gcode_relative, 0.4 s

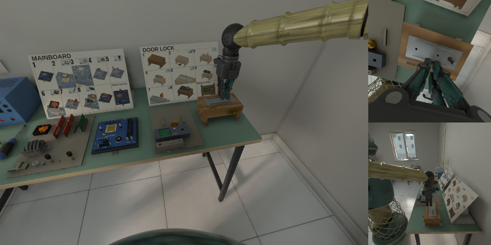R 778 -60 942, -2 0 -100, 37 -93 -1, 8. Camera 133 13 1342, 73 12 -68, 16 -99 0

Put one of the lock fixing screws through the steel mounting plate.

G91 G1 X12.1 Y-8.3 Z-6.0 A0.2 B-0.2 C0.0 S0.2
